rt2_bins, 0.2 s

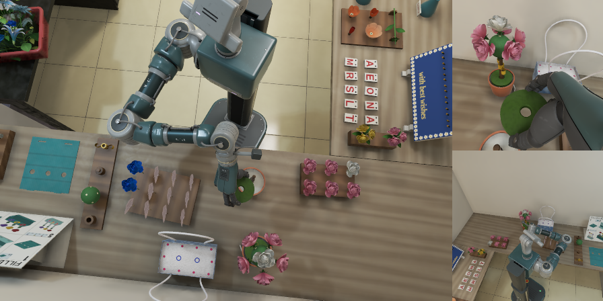R 391 236 259, -6 43 -90, 99 13 -1, 81, tips 16 -1 124, 23 93 126, 7 95 125, -10 41 59, -22 40 53. Base. Camera 495 241 1238, -19 -11 -97, -49 87 0

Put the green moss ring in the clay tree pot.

0 113 131 125 128 128 128 81 128 128 128 128 128 128 128 128 128 128 128 128 128 128 128 128 128 128
